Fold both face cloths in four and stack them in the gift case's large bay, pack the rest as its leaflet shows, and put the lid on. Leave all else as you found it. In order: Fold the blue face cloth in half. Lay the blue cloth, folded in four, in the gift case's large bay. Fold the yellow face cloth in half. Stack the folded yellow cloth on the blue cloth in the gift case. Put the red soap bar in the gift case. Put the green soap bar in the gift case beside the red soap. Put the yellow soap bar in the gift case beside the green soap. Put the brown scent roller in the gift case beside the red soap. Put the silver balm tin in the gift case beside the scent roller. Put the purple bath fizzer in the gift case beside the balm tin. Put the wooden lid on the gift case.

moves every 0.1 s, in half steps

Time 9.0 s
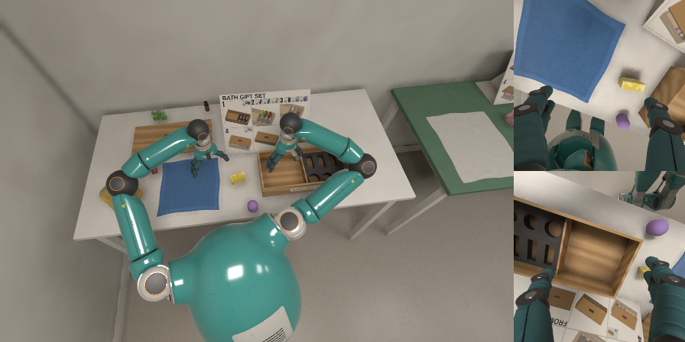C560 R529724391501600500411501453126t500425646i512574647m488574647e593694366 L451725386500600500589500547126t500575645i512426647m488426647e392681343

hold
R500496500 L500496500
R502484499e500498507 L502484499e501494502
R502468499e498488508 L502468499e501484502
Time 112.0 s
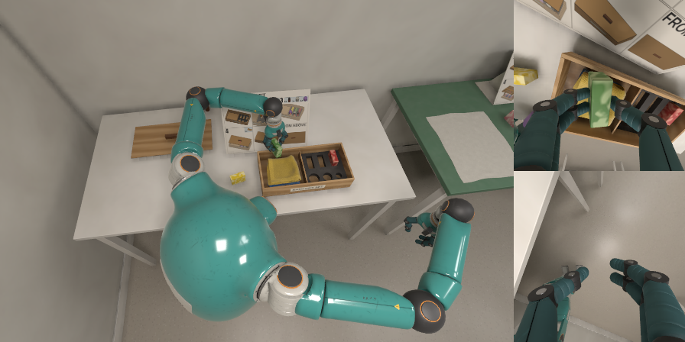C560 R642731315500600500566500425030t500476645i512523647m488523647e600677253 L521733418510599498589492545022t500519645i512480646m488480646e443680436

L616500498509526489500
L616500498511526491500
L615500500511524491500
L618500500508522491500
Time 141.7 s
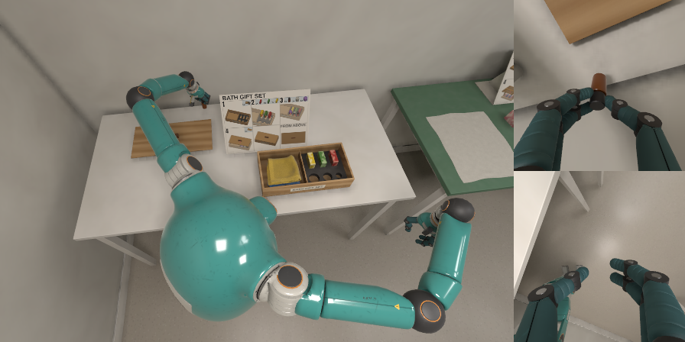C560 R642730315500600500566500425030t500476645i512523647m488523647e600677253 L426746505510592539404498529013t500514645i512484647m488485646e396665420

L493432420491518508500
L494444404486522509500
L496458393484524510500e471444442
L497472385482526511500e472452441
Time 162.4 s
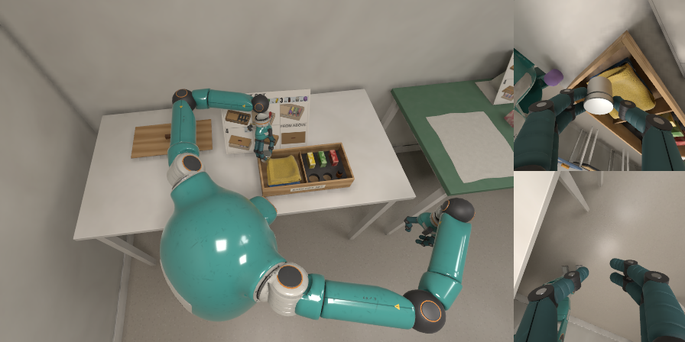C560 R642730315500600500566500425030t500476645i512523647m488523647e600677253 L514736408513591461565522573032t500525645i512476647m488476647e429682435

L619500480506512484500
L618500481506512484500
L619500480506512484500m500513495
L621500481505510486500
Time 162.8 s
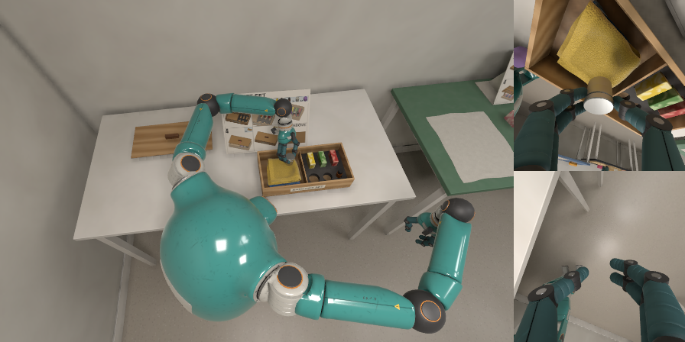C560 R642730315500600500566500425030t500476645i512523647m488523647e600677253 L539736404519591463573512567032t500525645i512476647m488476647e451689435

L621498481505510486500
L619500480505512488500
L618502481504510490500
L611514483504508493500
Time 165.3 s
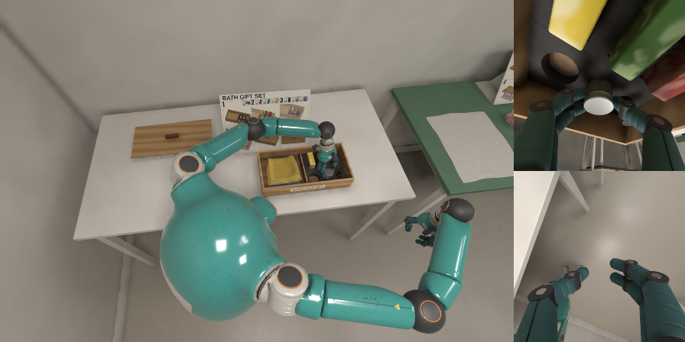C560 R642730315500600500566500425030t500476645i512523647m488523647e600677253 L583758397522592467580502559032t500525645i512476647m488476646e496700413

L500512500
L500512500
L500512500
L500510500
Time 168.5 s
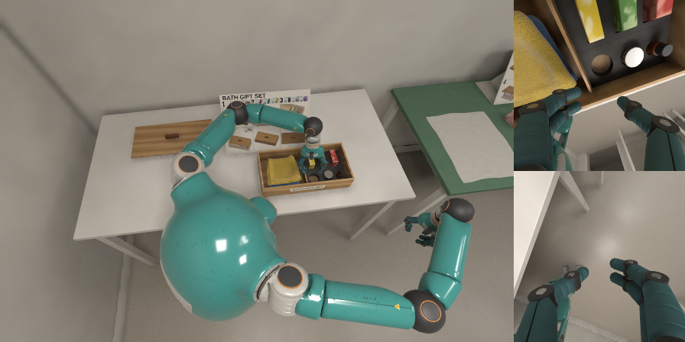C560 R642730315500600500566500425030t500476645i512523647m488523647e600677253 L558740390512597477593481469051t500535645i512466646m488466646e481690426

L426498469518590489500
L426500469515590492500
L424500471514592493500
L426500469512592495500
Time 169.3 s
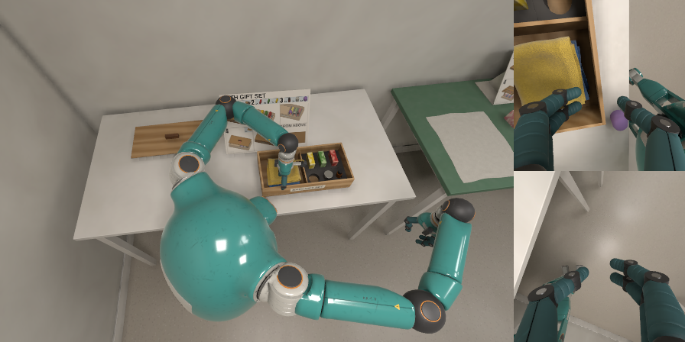C560 R642730315500600500566500425030t500476645i512523647m488523647e600677253 L527741378499599490495490401051t500535645i512466646m488466646e470687431

L426498469503592503500
L426500469502592504500
L426502467502588504500
L429506459500576506500
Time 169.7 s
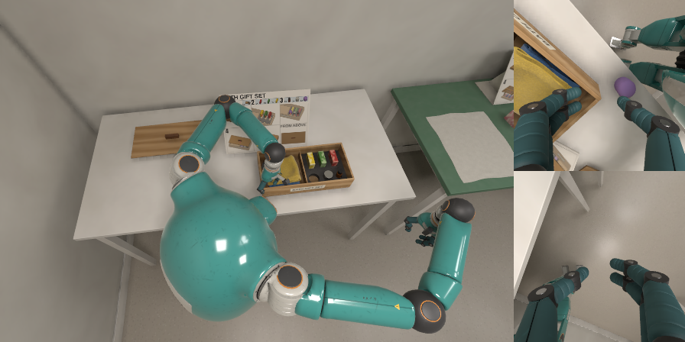C560 R642730315500600500566500425030t500476645i512523647m488523647e600677253 L509741370491600497429491430051t500535645i512466646m488466646e469687431

L432510456500562506500
L445510460499542504500
L458510466499524504500e517504493
L476506479499510502500e512500495
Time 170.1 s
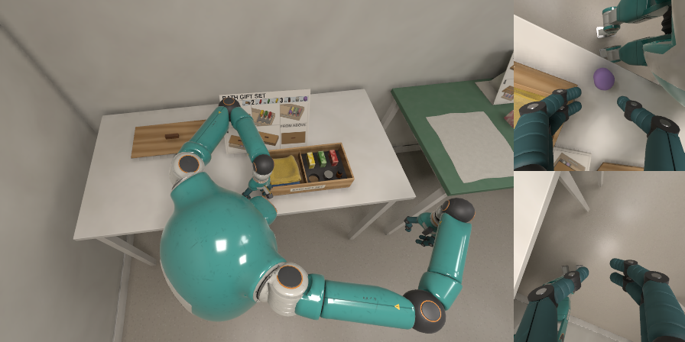C560 R642730315500600500566500425030t500476645i512523647m488523647e600677253 L498743362487599500413489452051t500535645i512466646m488466646e473689430

L489502491
L495502496499500502500
hold
hold
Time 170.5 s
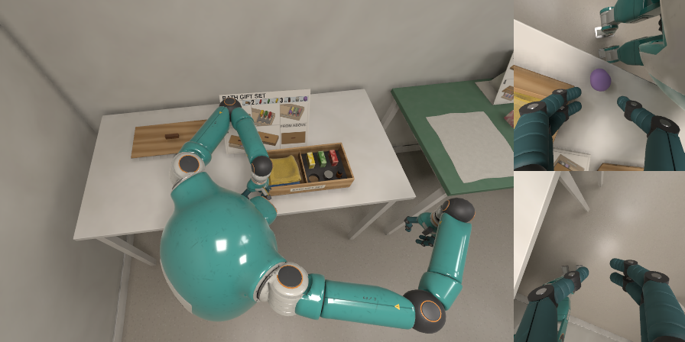C560 R642730315500600500566500425030t500476645i512523647m488523647e600677253 L497743361487599499413488453051t500535645i512466646m488466646e474689430

hold
L498504499499496502500t500504500i500496500m500496500
L497508497499492504500
L494516498496488507500
L491522495495488509500
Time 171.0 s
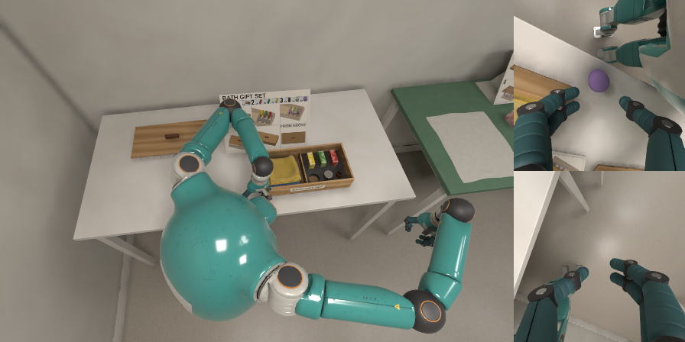C560 R642730315500600500566500425030t500476645i512523647m488523647e600677253 L496745361484599497416485448057t500538645i512463646m488463646e473691430

L490528494495490506500
L491530495497494503500
L493532496499500502500
L495534496501504498500
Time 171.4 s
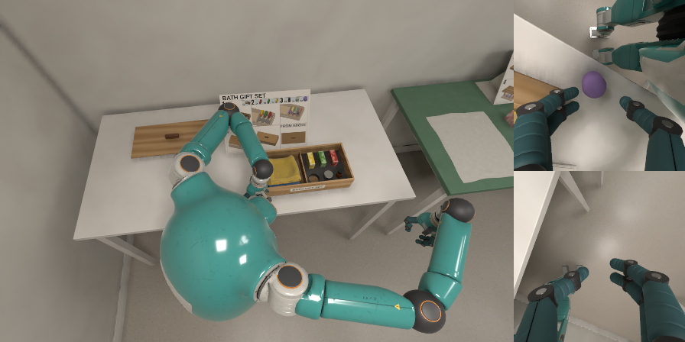C560 R642730315500600500566500425030t500476645i512523647m488523647e600677253 L494751360481598494418481445058t500538645i512463646m488463646e471696430

L497534495504508495500
L498534496505508494500
L498532499504508495500
L500526500504506495500
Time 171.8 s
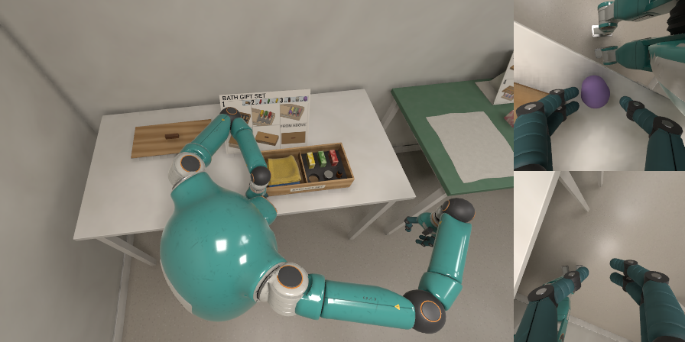C560 R642730315500600500566500425030t500476645i512523647m488523647e600677253 L494759359484599498415485449058t500538645i512463646m488463646e472701428

L500520500502506494500
L500514500
hold
hold
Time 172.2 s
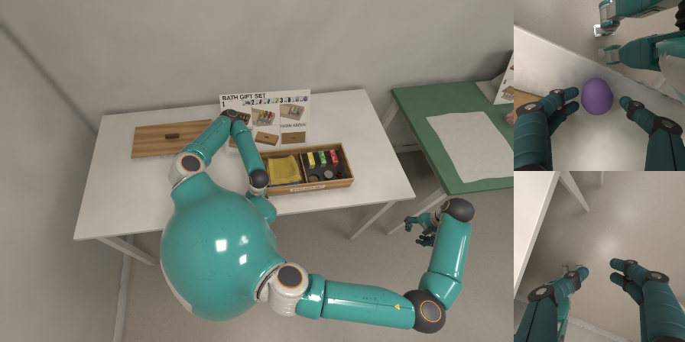C560 R642730315500600500566500425030t500476645i512523647m488523647e600677253 L494762359486599499413488451058t500538645i512463646m488463646e472703428

hold
Lt500495500i500505500m500505500
hold
Lt500495500
Lt500495500i500504500m500505500
Lt500495500i500504500m500505500
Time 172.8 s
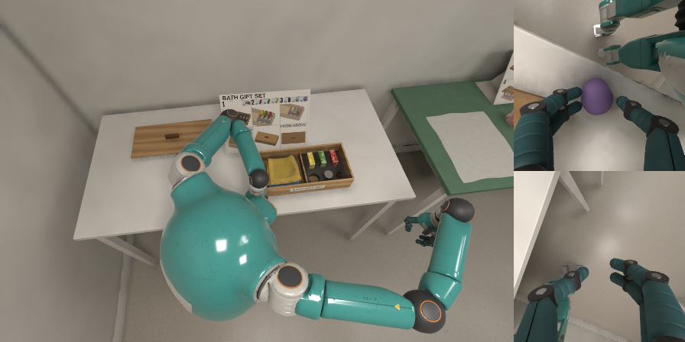C560 R642730315500600500566500425030t500476645i512523647m488523647e600677253 L494762359486599499414488451048t500533646i512468646m488468646e472703428

Lt500495500i500504500
Lt500495500i500504500m500505500
Lt500499500i500504500m500500501
Lt500497499i500501500m500502500
Lt500492497i500505499m500506498
Lt500487496i500508498m500510497
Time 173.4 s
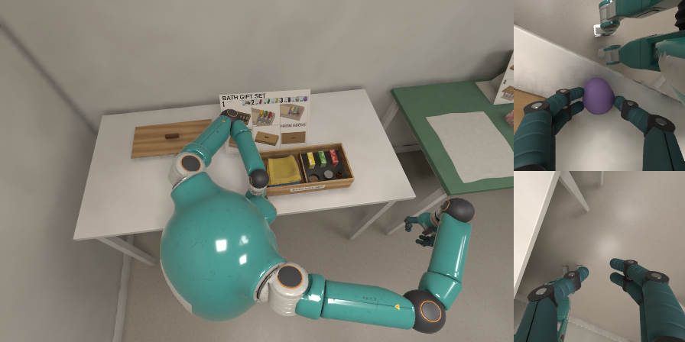C560 R642730315500600500566500425030t500476645i512523647m488523647e600677253 L494762359486599499414488451041t500529645i512471646m488471647e472703428

Lt500487496i500509498
Lt500487497i500510498m500510498
hold
hold
L500492500500498503500
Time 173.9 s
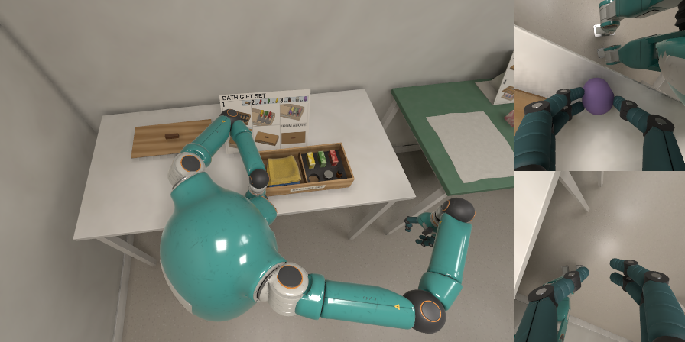C560 R642730315500600500566500425030t500476645i512523647m488523647e600677253 L494762359486599499414488451039t500527645i512471646m488471646e472703428

L500484500499496504500
L503470503496492505500
L503456505495490506500
L511440509495488509500
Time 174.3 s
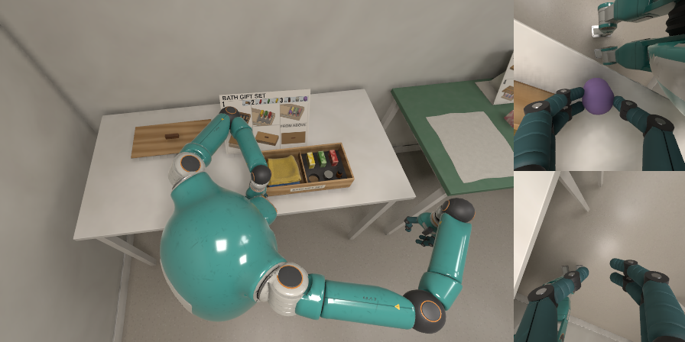C560 R642730315500600500566500425030t500476645i512523647m488523647e600677253 L494756360483598496417484447039t500527645i512471646m488471646e472699429

L518432516496488507500
L532430528497490503500
L542434537500492500500
L558446543503492500500
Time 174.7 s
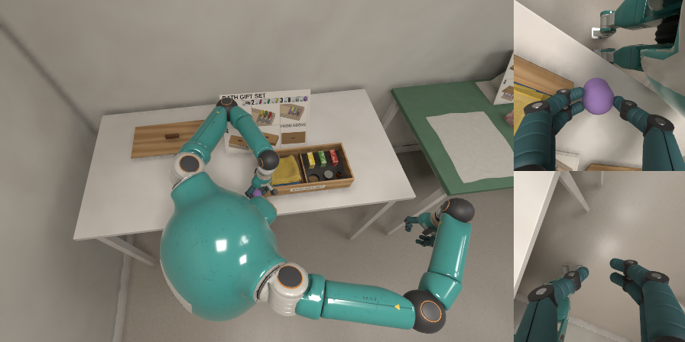C560 R642730315500600500566500425030t500476645i512523647m488523647e600677253 L499743364480598493421480442039t500527645i512471646m488471646e470689431

L571460546504492498500
L585476548503492497500e517476493
L594488548504490495500
L599496547504488495500
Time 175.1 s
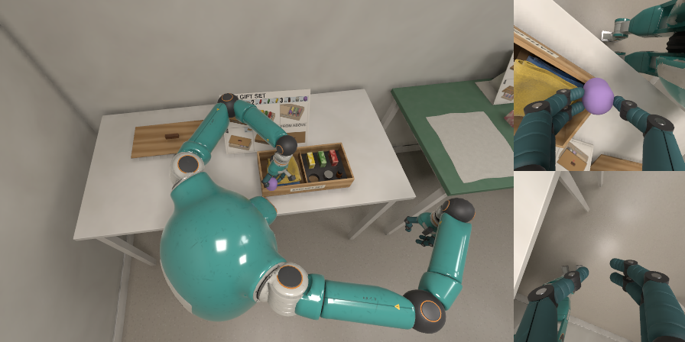C560 R642730315500600500566500425030t500476645i512523647m488523647e600677253 L518735375483598494425483436039t500527645i512471646m488471646e474683430

L602502544503488497500
L603504543503488497500
L603504543503488497500
L603502543503490497500
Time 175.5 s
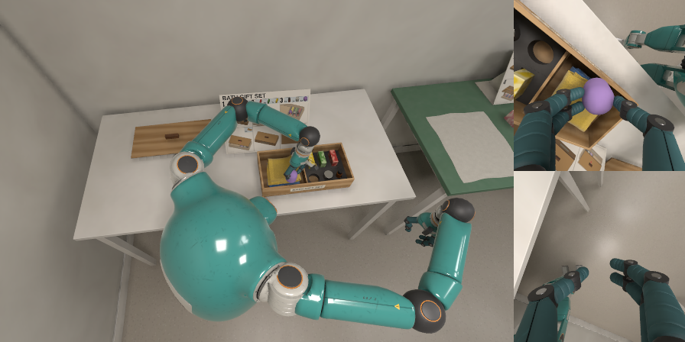C560 R642730315500600500566500425030t500476645i512523647m488523647e600677253 L540735384485599493431484429039t500527645i512471646m488471646e484684424

L600506540503490497500
L593518537503490497500
L584534531503492497500
L565550523
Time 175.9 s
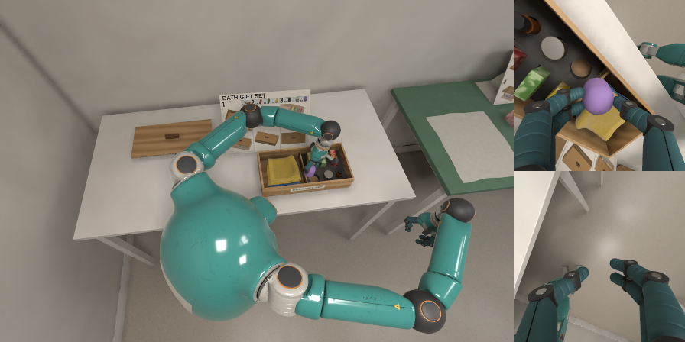C560 R642730315500600500566500425030t500476645i512523647m488523647e600677253 L560739392486599493436485424039t500527645i512471646m488471646e496685416

L548558515501498498500
L530556508501498498500
L516548503
L506530500
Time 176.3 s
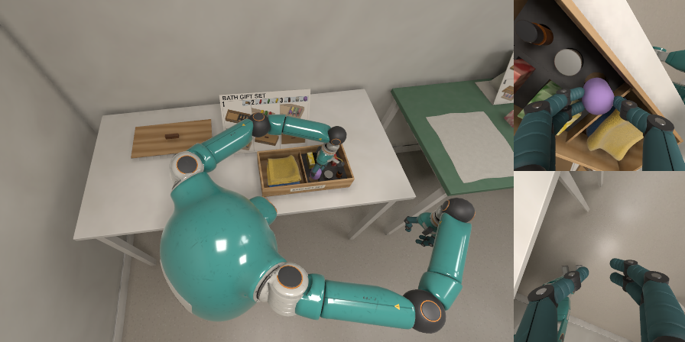C560 R642730315500600500566500425030t500476645i512523647m488523647e600677253 L567750395486599493437486424039t500527645i512471646m488471646e501690410

L503514500
hold
hold
hold
L498502499
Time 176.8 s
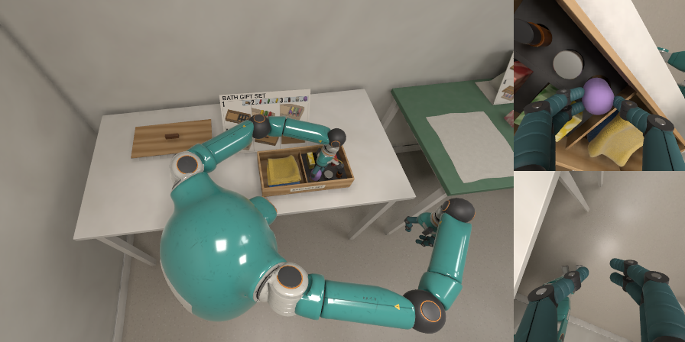C560 R642730315500600500566500425030t500476645i512523647m488523647e600677253 L568752395487599493437486423039t500527645i512471646m488471646e502691409

L498504499498500499500
L497506497
L497508497498498496500
L497510497
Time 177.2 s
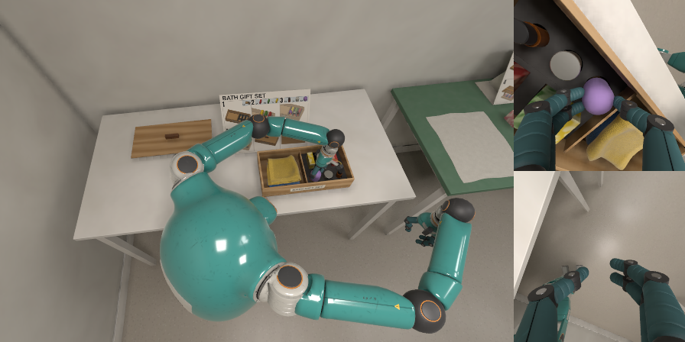C560 R642730315500600500566500425030t500476645i512523647m488523647e600677253 L567753394488599492437487423039t500527645i512471646m488471646e501692410

L498510499498498499500
L498510499
L498512499
L498512499
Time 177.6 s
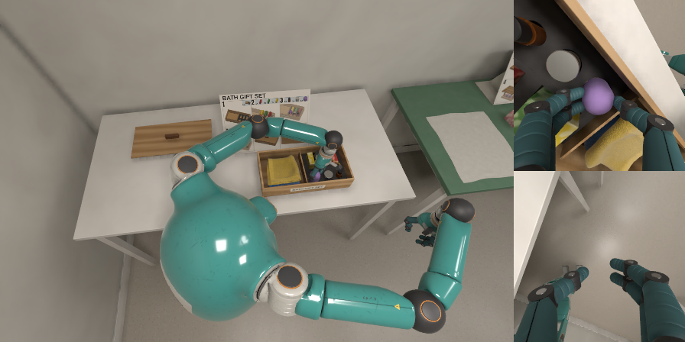C560 R642730315500600500566500425030t500476645i512523647m488523647e600677253 L567756394489599492438486423039t500527645i512471646m488471646e500693411

L500510500
L500510500498500499500
L500512500
L500512500
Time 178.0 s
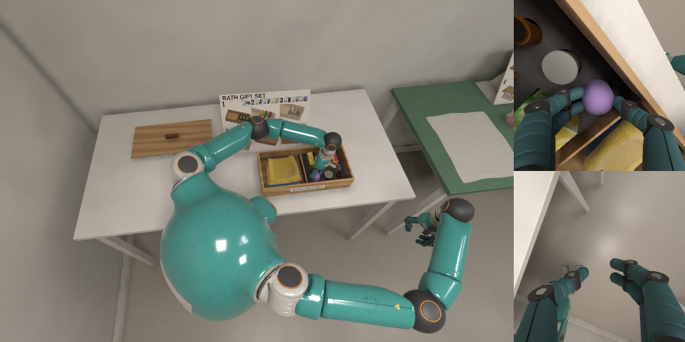C560 R642730315500600500566500425030t500476645i512523647m488523647e600677253 L567758394490599491438486423039t500527645i512471646m488471646e500695411

L500510500
L500510500
L500512500
L500500500
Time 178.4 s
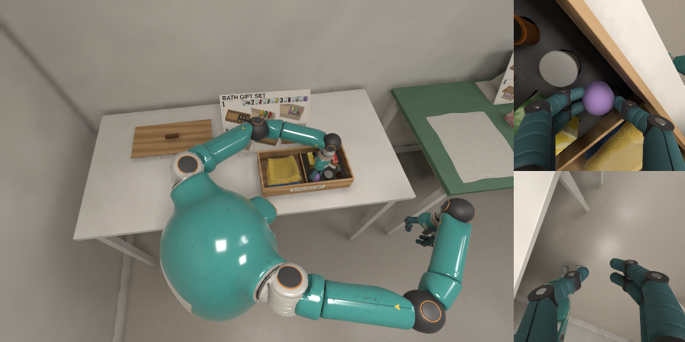C560 R642730315500600500566500425030t500476645i512523647m488523647e600677253 L567760394490599491438487423039t500527645i512472646m488472646e500695410

hold
hold
hold
hold
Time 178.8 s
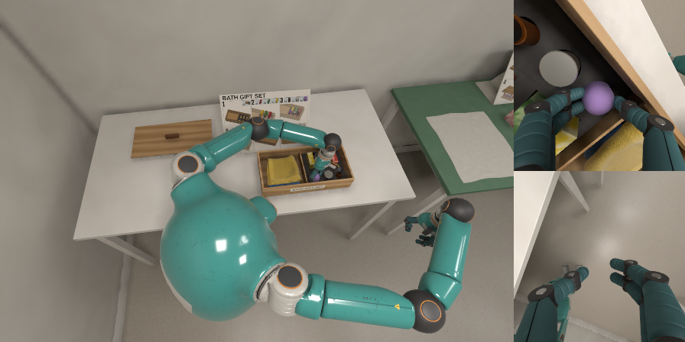C560 R642730315500600500566500425030t500476645i512523647m488523647e600677253 L567759394490599491438486423039t500527645i512472646m488472646e500695410

hold
Lt500489497i500509498m500509498
Lt500495499i500504499m500504499
Lt500501500i500499500m500499500
Lt500502500i500498500m500498500
Lt500503500i500497500m500497500
Lt500503500i500496500m500496500
Lt500503500
Lt500503500i500499500m500499500
hold
Lt500502500m500500501
Li500500501
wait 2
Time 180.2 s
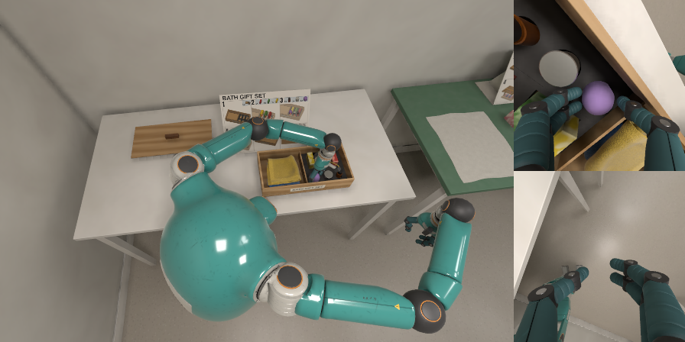C560 R642730315500600500566500425030t500476645i512523647m488523647e600677253 L567760394490599491438486423050t500534645i512467647m488467647e500695410

L500486500
L497468500m500500499
L487446502502496501500
L472436505502490501500
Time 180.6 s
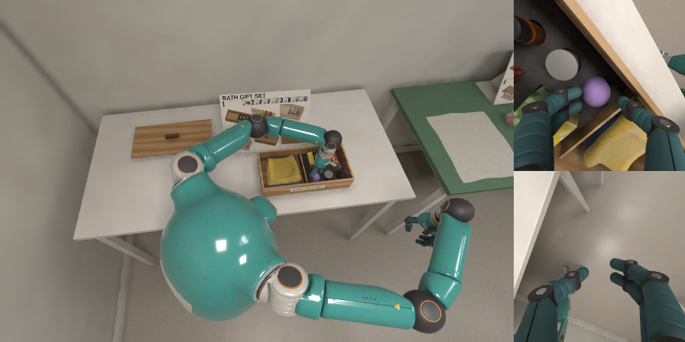C560 R642730315500600500566500425030t500476645i512523647m488523647e600677253 L566753394489599491439486422050t500534645i512467647m488467646e499692412

L450430509502476501500
L426438515502462504500
L402458520505446507500
L387478526505432510500
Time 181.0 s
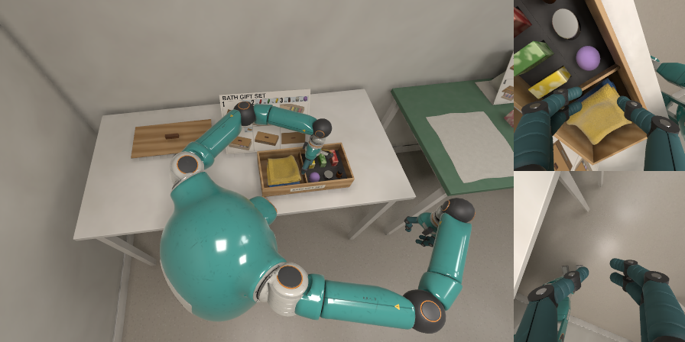C560 R642730315500600500566500425030t500476645i512523647m488523647e600677253 L551741397490599491461488409050t500534645i512467647m488467646e486686423

L379490529504424511500
L377498531504424511500
L374500531505422512500
L374502531504422514500
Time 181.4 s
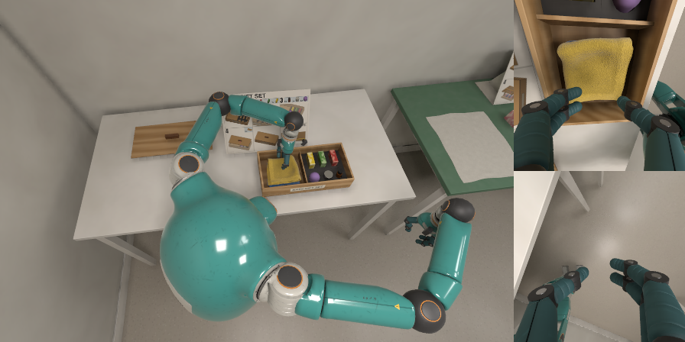C560 R642730315500600500566500425030t500476645i512523647m488523647e600677253 L524740403489599488517490402050t500534645i512467647m488467646e461684434

L374500531504422514500
L376500532504424514500
L376500532505422515500
L376502529504422517500
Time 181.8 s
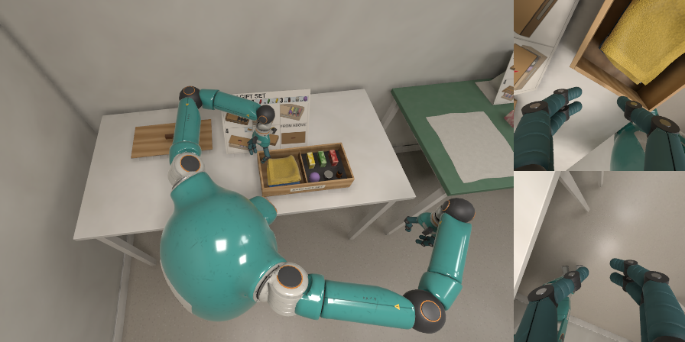C560 R642730315500600500566500425030t500476645i512523647m488523647e600677253 L501740409487598485563496422050t500534645i512467647m488467646e433679436

L376502529504424517500
L376500532507426517500
L375500534508424518500
L375500534510424516500
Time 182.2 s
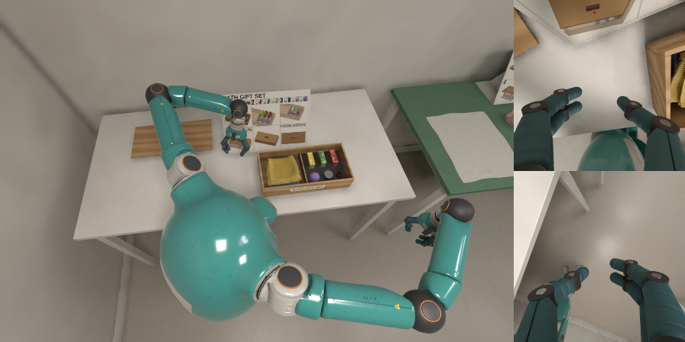C560 R642730315500600500566500425030t500476645i512523647m488523647e600677253 L471740416486597481597509476050t500534645i512467647m488467646e406667426

L378500536510424516500
L378500539510424516500
L381500544511426515500e441442424
L380502549512426513500e451452428
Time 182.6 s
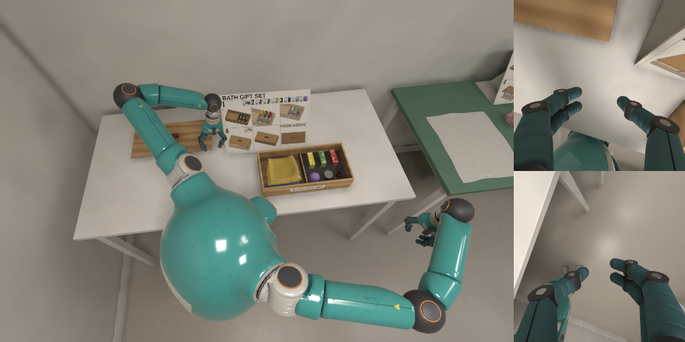C560 R642730315500600500566500425030t500476645i512523647m488523647e600677253 L445740424487597479593519532050t500534645i512467647m488467646e390653410

L382504553516424512500
L385506556518426510500
L388508561519424506500
L392512565521424503500
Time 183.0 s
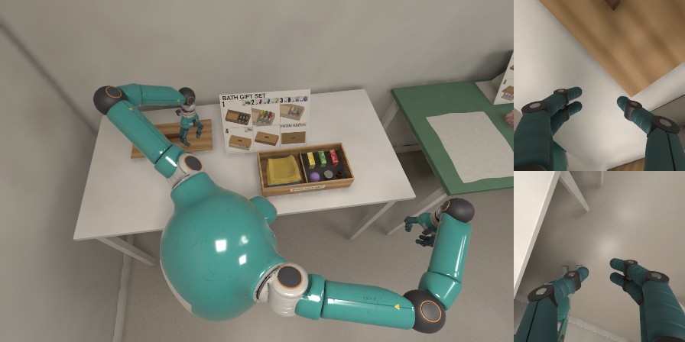C560 R642730315500600500566500425030t500476645i512523647m488523647e600677253 L420742436492598485559517579050t500534645i512467647m488467646e384645398

L395516568521424500500
L397518569520426499500e492502491
L402522566518434497500
L413528559514446496500
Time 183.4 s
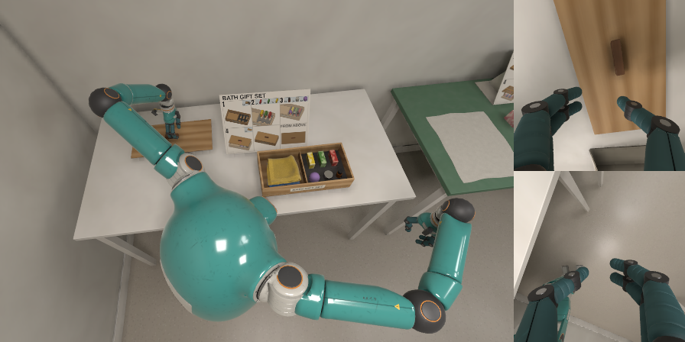C560 R642730315500600500566500425030t500476645i512523647m488523647e600677253 L399746451499600496509504599050t500534645i512467647m488467646e383644395

L432528547508462499500
L457524534506476500500
L474516520503488500500
L488508508
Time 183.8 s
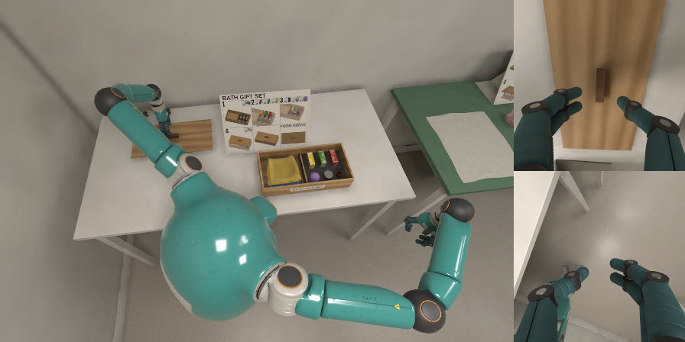C560 R642730315500600500566500425030t500476645i512523647m488523647e600677253 L388751459501600500488500599050t500534645i512467647m488467646e384648400

hold
hold
hold
L502510501t500495500i500506499m500504500
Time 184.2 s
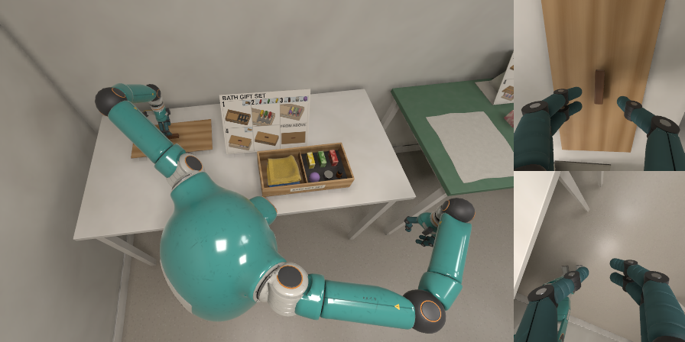C560 R642730315500600500566500425030t500476645i512523647m488523647e600677253 L387751459500600500488500599050t500534645i512467647m488467646e384648400

L502522501
L503538500t500495500m500504500
L503548500i500502500m500502500
L503548503t500489498i500508499m500508499
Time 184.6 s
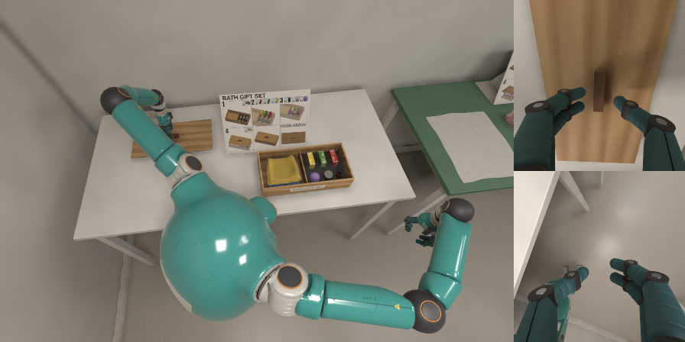C560 R642730315500600500566500425030t500476645i512523647m488523647e600677253 L388760460500600500488500599040t500529645i512473646m488471646e385651404

L502540501502500501500t500497499i500502500m500502500
L500528500t500491498i500507499m500507499
L498518499t500504501i500497501m500498501
hold
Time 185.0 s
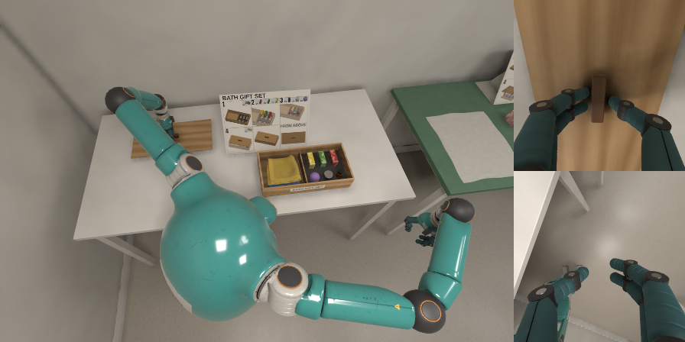C560 R642730315500600500566500425030t500476645i512523647m488523647e600677253 L388765460500600500488500599031t500524645i512477646m488475646e386654407

L500502500
hold
hold
Lt500496500i500505500m500505500
Lt500495500
